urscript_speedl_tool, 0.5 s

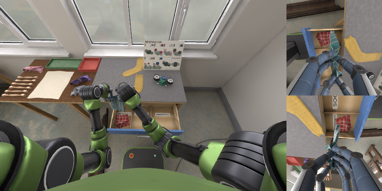R -162 620 379, -33 94 10, 7 13 -99, 0, tips 0 -8 145, 12 4 146, -12 4 147. L -232 630 382, 8 99 13, 14 -14 98, 0, tips 0 8 146, 12 -3 146, -12 -3 147. Base. Head 0 57. Camera 1601, 0 84 54, 100 0 0

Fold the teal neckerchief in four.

speedl(in_tool([0.006, 0.001, -0.005, 0.00, -0.01, 0.00]), a=5) # right
rq_move(255) # right
set_thumb([0.000, 0.000, 0.000]) # right
set_index([0.000, 0.000, 0.000]) # right
set_middle([0.000, 0.000, 0.000]) # right
speedl(in_tool([-0.008, 0.001, -0.002, 0.00, 0.01, 0.00]), a=5) # left
rq_move(255) # left
set_thumb([0.000, 0.000, 0.000]) # left
set_index([0.000, 0.000, 0.000]) # left
set_middle([0.000, 0.000, 0.000]) # left
set_base([0.009, 0.033, 0.000])
set_head([0.00, 0.00])
